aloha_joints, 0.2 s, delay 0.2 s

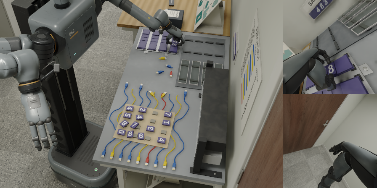R joints 83 144 -68 114 -85 76 -142, 359 -518 482, 0 0 -100, 71 -71 0, 96, tips 17 -13 122, 29 106 123, 6 107 125, -18 107 121. L joints -37 60 3 100 33 -35 39, 344 606 15, -8 4 -100, -90 -44 5, 19, tips 17 -22 108, 26 -69 109, 6 -44 64, -13 -42 57. Torso joints 732. Base. Camera 902 -933 1296, -31 61 -73, 89 45 -1
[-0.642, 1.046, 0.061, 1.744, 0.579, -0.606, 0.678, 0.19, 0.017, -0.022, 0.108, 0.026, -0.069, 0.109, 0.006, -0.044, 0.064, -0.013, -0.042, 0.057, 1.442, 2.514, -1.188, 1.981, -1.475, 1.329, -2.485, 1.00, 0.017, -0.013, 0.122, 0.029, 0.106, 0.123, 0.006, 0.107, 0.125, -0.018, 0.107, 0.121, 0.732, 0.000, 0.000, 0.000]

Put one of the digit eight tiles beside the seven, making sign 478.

[-0.631, 1.040, 0.052, 1.735, 0.573, -0.604, 0.677, 0.04, 0.018, -0.027, 0.106, 0.026, -0.064, 0.107, 0.006, -0.044, 0.063, -0.013, -0.043, 0.056, 1.441, 2.513, -1.188, 1.981, -1.475, 1.329, -2.485, 1.00, 0.017, -0.013, 0.122, 0.029, 0.106, 0.124, 0.006, 0.107, 0.125, -0.018, 0.107, 0.121, 0.732, 0.000, 0.000, 0.000]
